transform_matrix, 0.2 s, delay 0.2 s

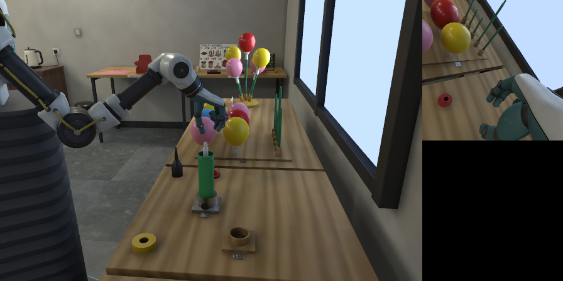R 572 -228 212, 2 0 -100, 100 10 2, 36, tips 15 21 125, 24 73 125, 7 72 125, -10 40 66, -22 39 59. Base. Camera 176 -1103 524, 39 85 -35, 91 -42 -2
matrix: -0.095 0.995 0.021 0.572 0.995 0.095 0.004 -0.228 0.002 0.022 -1.000 0.212; gripper: 0.036; thumb: 0.015 0.021 0.125; index: 0.024 0.073 0.125; middle: 0.007 0.072 0.125; ring: -0.010 0.040 0.066; little: -0.022 0.039 0.059
base: 0.000 0.000 0.000

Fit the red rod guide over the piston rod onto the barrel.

matrix: -0.164 0.986 0.011 0.605 0.986 0.164 0.003 -0.175 0.001 0.011 -1.000 0.131; thumb: 0.015 0.021 0.124; index: 0.024 0.073 0.126; ring: -0.010 0.041 0.065; little: -0.021 0.039 0.060
